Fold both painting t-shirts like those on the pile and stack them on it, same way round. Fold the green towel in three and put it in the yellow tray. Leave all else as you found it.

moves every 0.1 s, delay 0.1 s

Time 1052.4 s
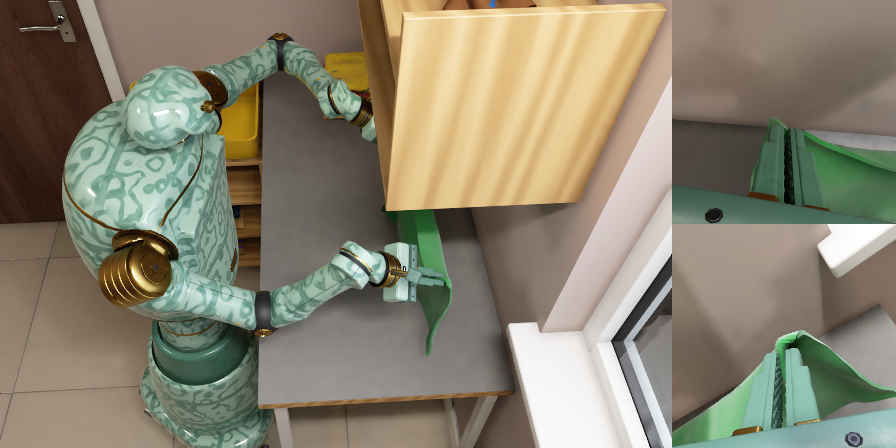C551 R552768433583552520495542409005e460794430 L546768537585552496491506401003e462752601

R500490502502501496500e501501495 L503490503507507496500
L501494501504504498500
R499498500
R499499500
hold
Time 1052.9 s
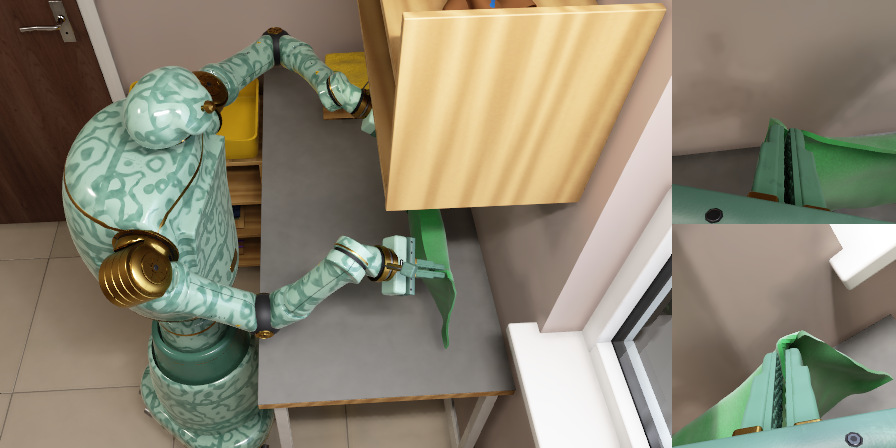C551 R552763435586547520496544411005e460795428 L547763538588547492481519404003e460750603

hold
hold
hold
hold
hold
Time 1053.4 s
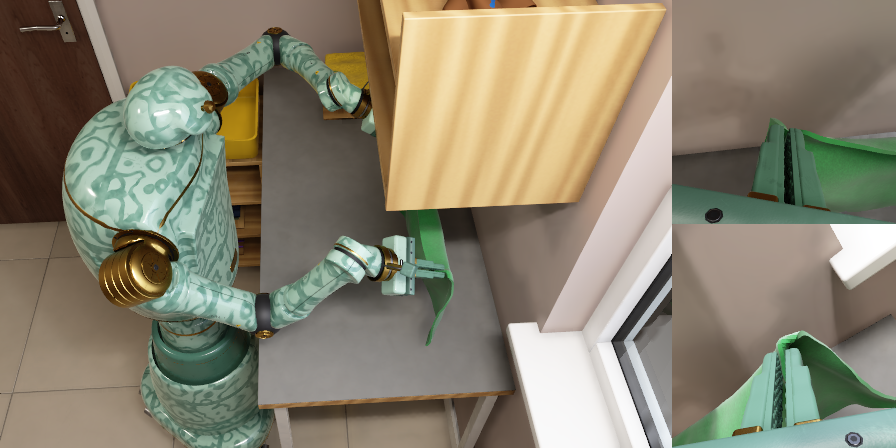C551 R552763435586547520496544411005e460795428 L547763538588547492482518403003e460750603

hold
hold
hold
hold
hold
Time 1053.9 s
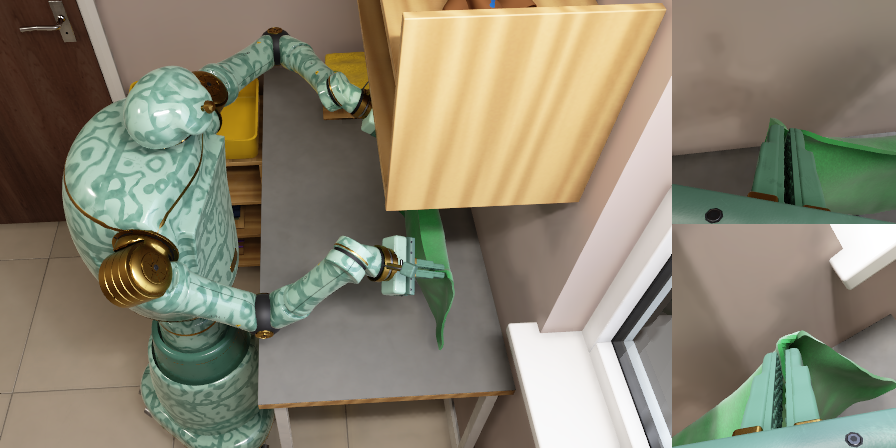C551 R552764435586547520496544411005e460795428 L547763538588547492482518403003e460750603

hold
hold
hold
hold
hold
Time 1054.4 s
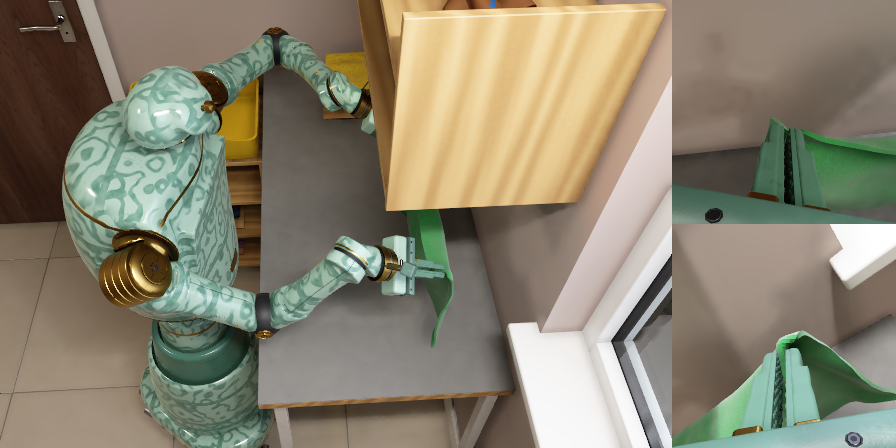C551 R552764435586547520496544411005e460795428 L547763538588547492482518403003e460750603

hold
hold
hold
hold
hold
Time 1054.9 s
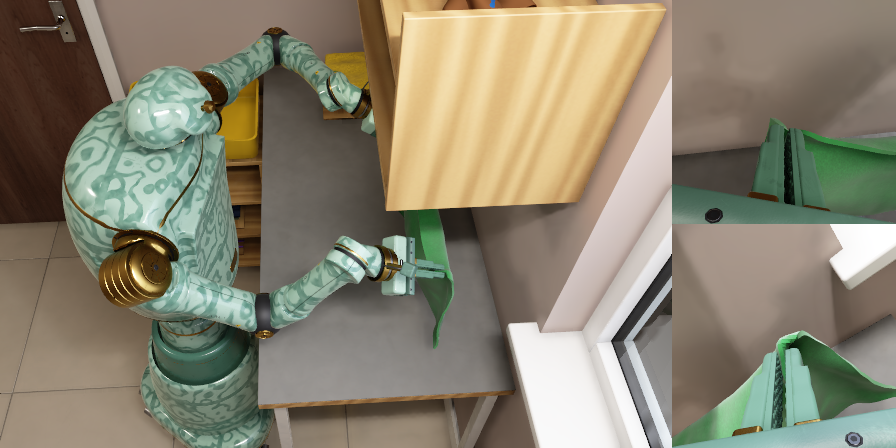C551 R552764435586547520496544411005e460795428 L547763538588547492482518403003e460750603

hold
hold
hold
hold
hold
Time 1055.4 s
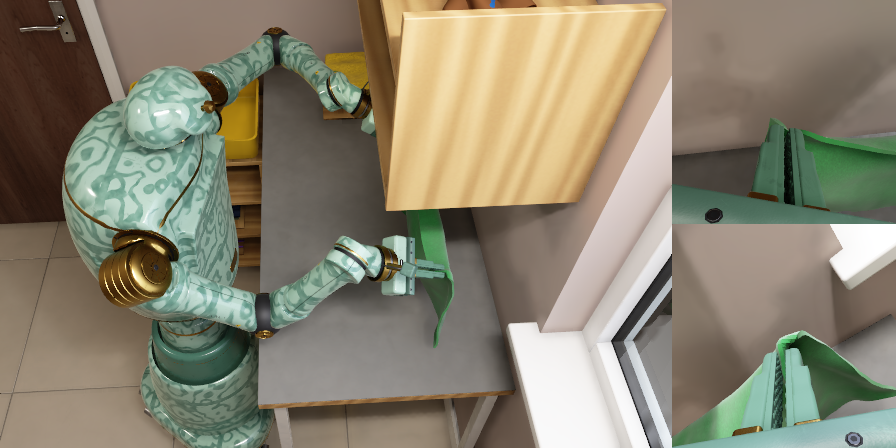C551 R552764435586547520496544411005e460795428 L547763538588547492482518403003e460750603

hold
hold
hold
hold
hold
